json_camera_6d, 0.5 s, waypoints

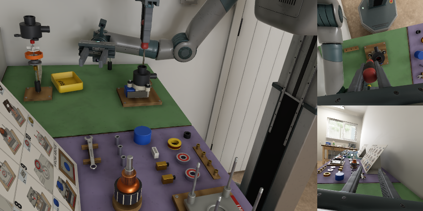R -217 -139 897, 5 49 -87, -99 -6 -9, 50. L -48 -240 979, -10 87 47, 24 48 -84, 29. Base. Camera 484, 10 -87 -48
{"right": {"position": [-0.217, -0.139, 0.897], "rotation": [0.097, -0.871, -0.482, -0.994, -0.062, -0.088], "gripper": 0.050}, "left": {"position": [-0.048, -0.240, 0.979], "rotation": [0.966, -0.028, 0.256, 0.237, 0.485, -0.842], "gripper": 0.029}, "base": [0.000, 0.000, 0.000]}

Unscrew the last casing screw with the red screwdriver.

{"right": {"position": [-0.217, -0.139, 0.897], "rotation": [0.097, -0.871, -0.482, -0.994, -0.062, -0.089], "gripper": 0.050}, "left": {"position": [-0.049, -0.231, 0.984], "rotation": [0.992, 0.049, 0.115, 0.077, 0.483, -0.872], "gripper": 0.001}, "base": [0.000, 0.000, 0.000]}
